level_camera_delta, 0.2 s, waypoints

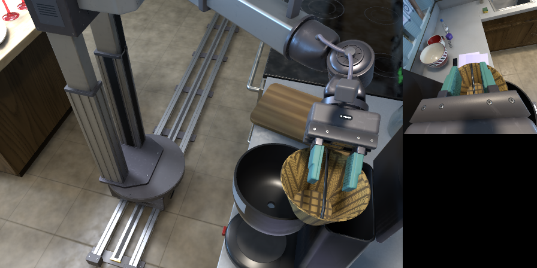R 188 421 272, -26 41 -87, -96 1 29, 40. Camera 855, 0 76 65, 100 1 0

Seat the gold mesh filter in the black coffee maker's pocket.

R500511500507500498499
